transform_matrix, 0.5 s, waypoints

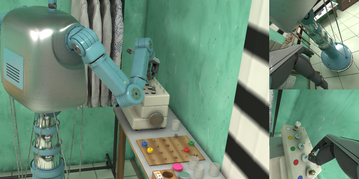R 475 -231 1025, 0 0 -100, 99 14 0, 2, tips 15 34 124, 16 58 125, 7 45 62. L 127 262 829, -1 9 -100, 8 99 9, 96, tips 15 12 123, 21 -106 124, 4 -106 125. Base. Camera -889 -1500 1752, 64 65 -40, 73 -68 6
right matrix: -0.136 0.991 0.001 0.475 0.991 0.136 -0.002 -0.231 -0.002 0.001 -1.000 1.025; gripper: 0.002; thumb: 0.015 0.034 0.124; index: 0.016 0.058 0.125; middle: 0.007 0.045 0.062
left matrix: -0.997 0.081 -0.005 0.127 0.080 0.993 0.090 0.262 0.012 0.089 -0.996 0.829; gripper: 0.096; thumb: 0.015 0.012 0.123; index: 0.021 -0.106 0.124; middle: 0.004 -0.106 0.125
base: 0.000 0.000 0.000

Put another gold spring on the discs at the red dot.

right matrix: -0.136 0.991 0.001 0.475 0.991 0.136 -0.002 -0.231 -0.002 0.001 -1.000 1.017; gripper: 0.000; thumb: 0.016 0.044 0.121; index: 0.018 0.049 0.122
left matrix: -0.997 0.080 -0.005 0.128 0.080 0.993 0.090 0.262 0.012 0.089 -0.996 0.828
